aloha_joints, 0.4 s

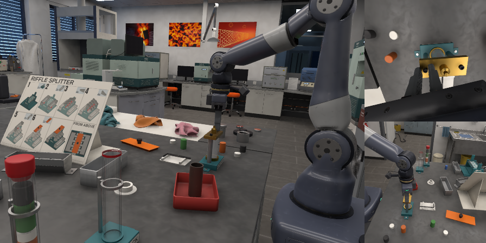R joints 10 13 99 0 68 153, 410 -64 131, 1 -1 -100, -29 96 -1, 16. Torso joints 490. Base. Camera 126 781 341, 44 -87 -22, -89 -46 5
[0.179, 0.227, 1.724, -0.006, 1.184, 2.671, 0.14, 0.490, 0.000, 0.000, 0.000]

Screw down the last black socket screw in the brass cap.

[0.178, 0.226, 1.727, -0.006, 1.181, 1.700, 0.22, 0.490, 0.000, 0.000, 0.000]
